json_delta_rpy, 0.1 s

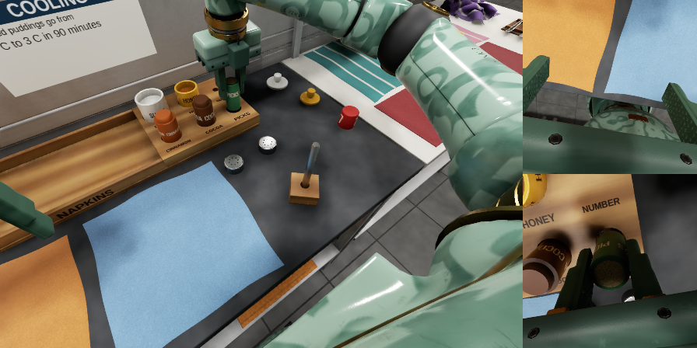R 595 -237 82, 9 1 -100, 1 -100 -1, 31. L 389 138 181, 0 0 -100, 0 -100 0, 110. Base. Head -34 54. Camera 198 -41 386, 48 -33 -81, -57 -82 0

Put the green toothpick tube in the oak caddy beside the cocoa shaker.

{"right": {"position": {"x": -0.1, "y": 0.2, "z": -3.9}, "grip": 0.24}}
